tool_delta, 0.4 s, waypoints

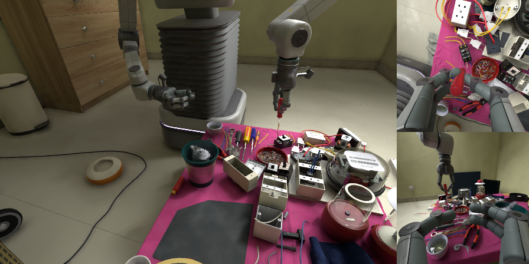R -39 305 690, 88 0 -48, -48 0 -88, 21, tips 0 -20 129, 12 18 130, -12 19 130. L 276 324 633, 8 99 7, -5 7 -100, 4, tips 0 9 144, 12 -12 145, -12 -11 146. Camera 750, -2 55 84, 100 4 0

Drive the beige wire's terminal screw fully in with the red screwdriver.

R500500500500500500501t500500500i500500500m500500500 L500500503500500500496t500483491i500514494m500516493
